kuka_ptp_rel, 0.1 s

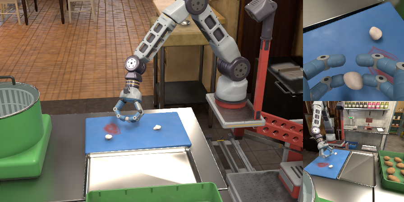R joints -17 30 109 62 31 -14, 840 291 970, 22 55 -81, 93 -36 1, 14, tips 18 -19 130, 18 11 129, -18 20 131, -18 -20 131. Torso joints 407. Camera 900 1768 1776, -10 -90 -43, -99 12 -1

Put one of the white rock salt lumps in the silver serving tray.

PTP_REL {A1 -2.32, A2 0.59, A3 -1.35, A4 -0.75, A5 -1.02, A6 2.84}
GRIP(13.6)
